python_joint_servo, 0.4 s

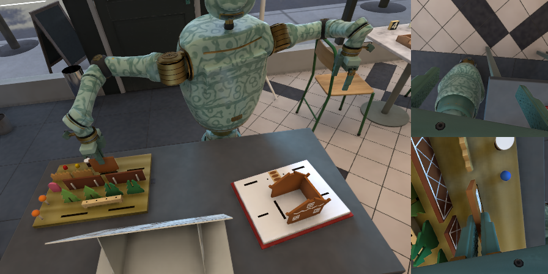R joints 102 139 -103 115 113 -97 117, 112 -605 83, 0 0 -100, -94 35 0, 6. L joints 137 103 -111 132 147 -137 145, 298 433 200, 0 0 -100, 88 -48 0, 110. Torso joints 296. Base. Camera 869 -467 763, -67 28 -69, 45 89 -7
right.servo_j([1.774, 2.419, -1.790, 2.011, 1.975, -1.700, 2.047])
right.gripper.move(0.006)
left.servo_j([2.391, 1.793, -1.944, 2.304, 2.560, -2.387, 2.522])
left.gripper.move(0.110)
torso.move(0.296)
base.move(0.000, 0.000, 0.000)

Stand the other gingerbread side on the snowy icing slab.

right.servo_j([1.649, 2.389, -1.560, 2.129, 2.165, -1.816, 2.156])
right.gripper.move(0.004)
left.servo_j([2.392, 1.793, -1.947, 2.303, 2.558, -2.385, 2.521])
